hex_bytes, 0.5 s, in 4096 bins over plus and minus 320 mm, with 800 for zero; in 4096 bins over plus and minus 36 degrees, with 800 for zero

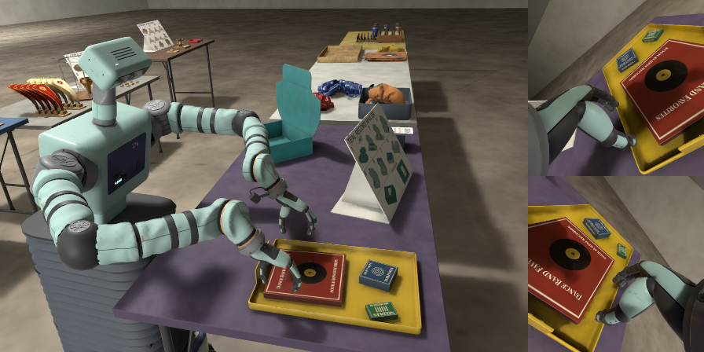R -3 631 761, 2 100 6, 95 0 -31, 56, tips 12 5 104, 18 74 106, 3 74 105. L 49 631 972, -1 100 -7, -99 0 17, 57, tips 13 -4 104, 17 -74 105, 4 -74 105. Base. Camera 698, -3 43 90, 100 6 0

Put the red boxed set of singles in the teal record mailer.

7E186D8CE8008008004BE80080080080080080080080080083779E8D07FF7FF7E4496800800800800800800800800800800800800
